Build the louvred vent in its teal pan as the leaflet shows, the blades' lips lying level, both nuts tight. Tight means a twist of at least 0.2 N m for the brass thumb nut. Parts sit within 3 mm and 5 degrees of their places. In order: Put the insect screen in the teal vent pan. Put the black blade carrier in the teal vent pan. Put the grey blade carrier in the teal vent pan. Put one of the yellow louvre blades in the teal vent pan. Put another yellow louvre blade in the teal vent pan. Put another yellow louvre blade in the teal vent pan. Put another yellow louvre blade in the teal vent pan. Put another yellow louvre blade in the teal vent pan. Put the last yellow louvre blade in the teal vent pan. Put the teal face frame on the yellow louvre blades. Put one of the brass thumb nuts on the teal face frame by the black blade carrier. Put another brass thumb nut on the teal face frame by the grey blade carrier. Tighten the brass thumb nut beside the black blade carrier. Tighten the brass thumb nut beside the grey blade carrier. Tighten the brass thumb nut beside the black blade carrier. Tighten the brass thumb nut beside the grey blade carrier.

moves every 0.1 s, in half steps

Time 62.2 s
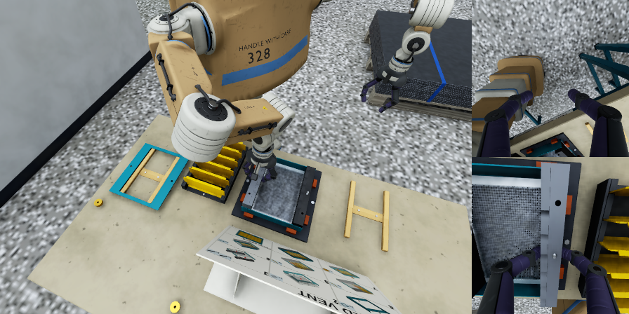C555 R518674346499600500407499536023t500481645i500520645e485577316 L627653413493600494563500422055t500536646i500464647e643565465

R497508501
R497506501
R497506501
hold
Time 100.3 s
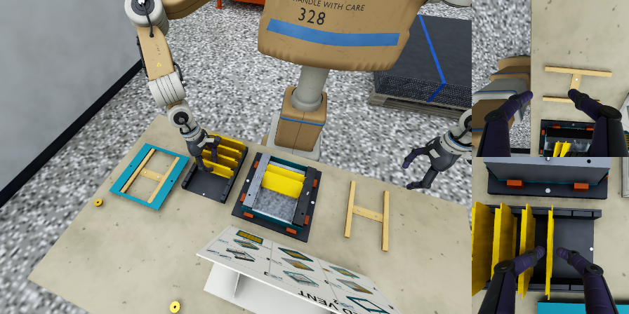C555 R479673358532594488464500407017t500483646i500517646e444574410 L627652335492600502477500403055t500536646i500464647e678561353

R501506503
hold
Rt500504500i500496500
Ri500495500
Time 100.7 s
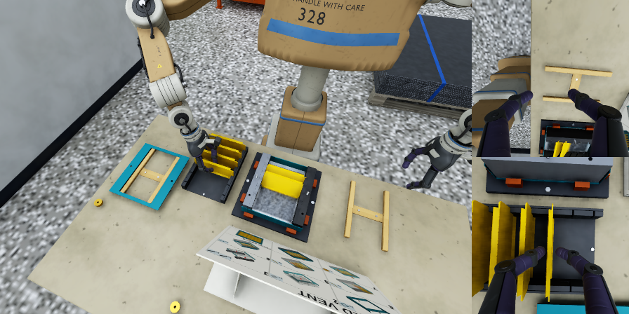C555 R479673358532594488464500407013t500485646i500515646e444575410 L627652335492600502477500403055t500536646i500464647e678561353

Rt500504500
Rt500504500i500495500
Rt500504500i500495500
Rt500504500i500495500
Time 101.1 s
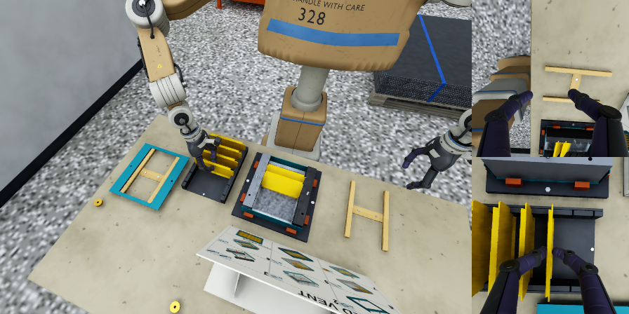C555 R479673358532594488464500407003t500490646i500509647e444575410 L627652335492600502477500403055t500536646i500464647e678561353

Rt500504500i500495500
Rt500504500i500495500
Rt500504498i500492497
Rt500516491i500476485
Rt500526483i500462471
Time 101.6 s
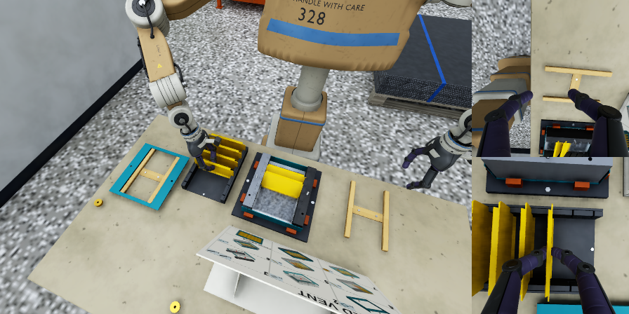C555 R479673358531594488464500407000t500493646i500506646e444575410 L627652335492600502477500403055t500536646i500464647e678561353

Rt500529480i500459467
hold
hold
R501476503
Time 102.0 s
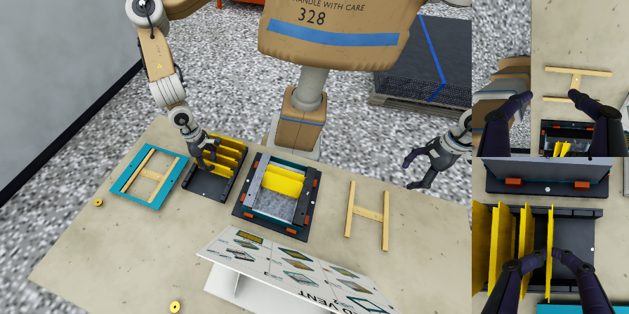C555 R479673358531594488464500407000t500494645i500506646e444575410 L627652335492600502477500403055t500536646i500464647e678561353

R501452503t500528482
R508426506497500501500
R520420514495500502500e482456516
R551444534483500508500
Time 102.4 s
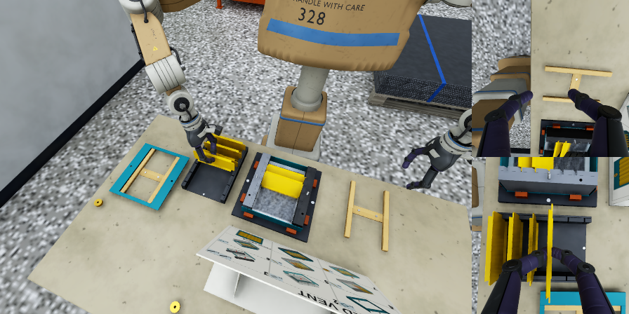C555 R481660359530594485464497407000t500494645i500506646e440568414 L627652335492600502477500403055t500536646i500464647e678561353

R583478553474502514500
R604498562467502516500
R611504561464500517500
R612506553464502517500
